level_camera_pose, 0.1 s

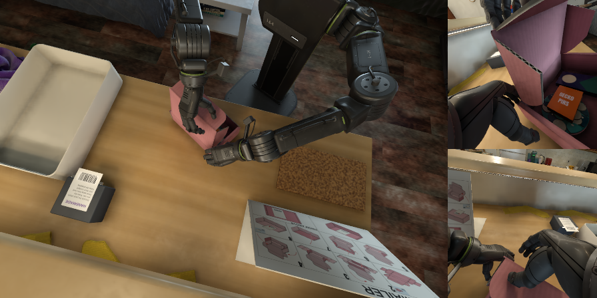R -14 508 237, 46 87 -16, -62 18 -77, 39, tips 14 13 104, 18 65 105, 3 65 105, -11 65 102, -23 67 92. L 23 650 205, -10 94 32, 95 0 31, 60, tips 12 -3 105, 18 -76 105, 4 -76 105, -11 -76 102, -23 -78 91. Base. Camera 711, 6 95 31, 100 -6 0
R496627309546587484438518423039t500500500i500500500m500500500r500500500l500500500 L506663301490594532595500531060t500500500i500500500m500500500r500500500l500500500 B500500500

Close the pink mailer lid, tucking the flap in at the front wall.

R499628312538588472437502422038t498500500i500500501m499500500
